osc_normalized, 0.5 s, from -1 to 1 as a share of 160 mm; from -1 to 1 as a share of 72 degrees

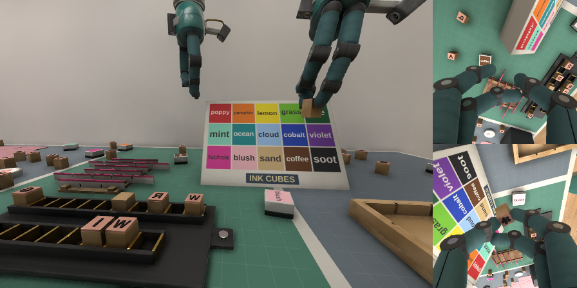R 421 -100 149, -8 23 -97, -98 16 11, 0, tips 0 -14 146, 12 15 147, -12 -11 127. L 523 90 174, 0 -1 -100, -93 -36 0, 7, tips 0 21 145, 12 -19 147, -12 13 126. Base. Camera 183 8 125, 98 9 -19, 9 -100 0

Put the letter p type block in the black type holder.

[-0.516, 0.669, -0.249, 0.000, 0.003, -0.146, 1.00, 0.000, 0.000, 0.000, 0.000, 0.000, 0.000, 0.000, 0.000, 0.000, 0.506, -0.129, -0.349, 0.001, 0.007, -0.040, 0.89, 0.000, 0.000, 0.000, 0.000, 0.000, 0.000, 0.000, 0.000, 0.000, 0.000, 0.000, 0.000]
